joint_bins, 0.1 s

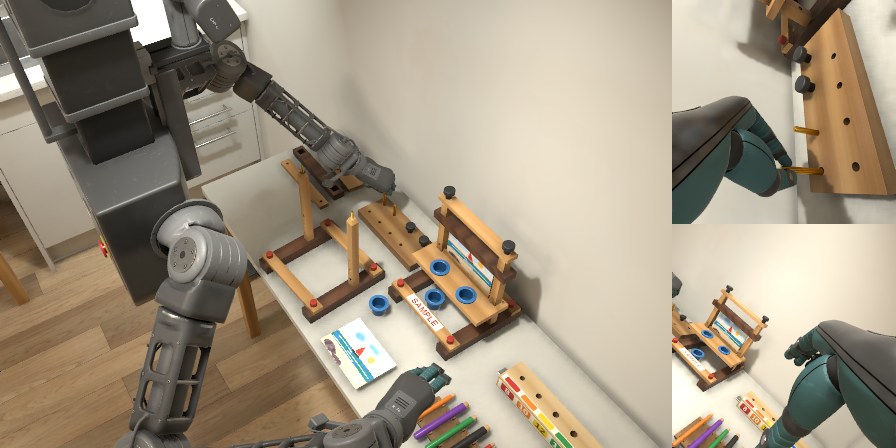R joints -50 26 81 120 111 -76 -50, 236 -562 372, 39 14 -91, 86 30 41, 96, tips 15 -12 123, 21 106 124, 4 106 125, -13 107 122. L joints 79 25 -122 75 23 -21 39, 653 114 82, 43 25 -87, -50 87 0, 0, tips 15 -38 124, 16 -57 126, 7 -43 68, -10 -40 60. Torso joints 558. Base. Camera -114 -946 1366, 34 59 -73, 85 -53 -3

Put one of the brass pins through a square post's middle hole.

128 128 128 128 128 128 128 255 128 128 128 128 128 128 128 128 128 128 128 128 122 142 142 140 107 122 139 0 128 128 128 128 128 128 128 128 127 128 127 127 128 128 128 128
